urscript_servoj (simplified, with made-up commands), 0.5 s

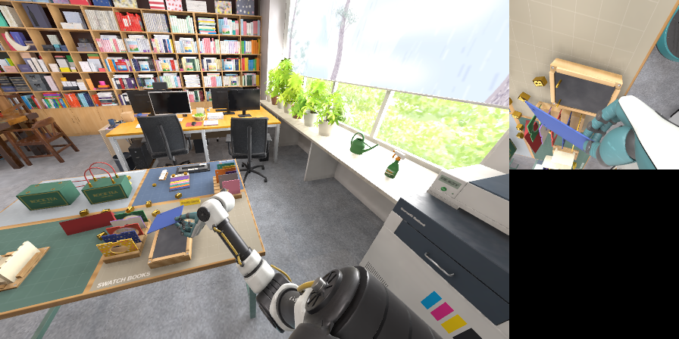R joints 19 12 107 41 -83 160, 580 -182 187, 81 58 -8, -14 6 -99, 0, tips 16 39 125, 24 54 126, 7 53 125, -10 41 61, -22 40 55. Torso joints 428. Base. Head -46 32. Camera 56 -63 712, 59 -61 -54, -72 -70 0
servoj([0.3243, 0.2043, 1.8660, 0.7175, -1.4556, 2.7947])
rq_move(255)
set_thumb([0.016, 0.039, 0.125])
set_index([0.024, 0.054, 0.126])
set_middle([0.007, 0.053, 0.125])
set_ring([-0.010, 0.041, 0.061])
set_little([-0.022, 0.040, 0.055])
set_torso([0.428])
set_base([0.000, 0.000, 0.0000])
set_head([-0.7984, 0.5640])

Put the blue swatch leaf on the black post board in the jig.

set_thumb([0.017, 0.046, 0.123])
set_index([0.023, 0.051, 0.125])
set_middle([0.006, 0.051, 0.124])
set_base([0.003, 0.019, -0.0221])
set_head([-0.7959, 0.5642])
